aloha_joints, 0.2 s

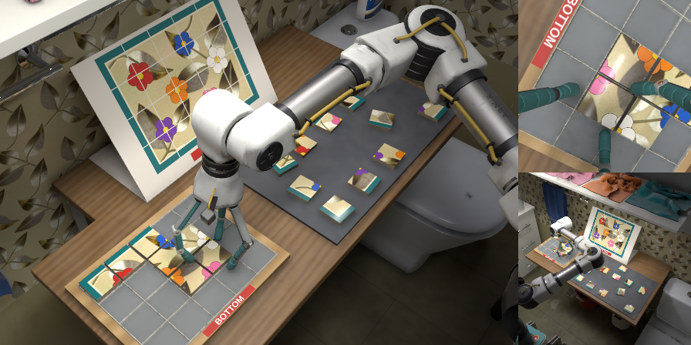R joints 115 35 -100 112 105 -76 81, 572 -32 32, 1 17 -99, 99 -10 -1, 69, tips 0 -40 199, 36 21 200, -35 20 199. Torso joints 245. Base. Camera 204 388 859, 36 -56 -74, -84 -55 1
[2.008, 0.608, -1.738, 1.957, 1.828, -1.323, 1.417, 0.39, 0.000, -0.040, 0.199, 0.036, 0.021, 0.200, -0.035, 0.020, 0.199, 0.245, 0.000, 0.000, 0.000]

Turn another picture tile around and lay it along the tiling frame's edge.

[2.026, 0.608, -1.725, 1.948, 1.847, -1.343, 1.420, 0.40, 0.000, -0.040, 0.200, 0.036, 0.020, 0.200, -0.036, 0.021, 0.199, 0.245, 0.000, 0.000, 0.000]
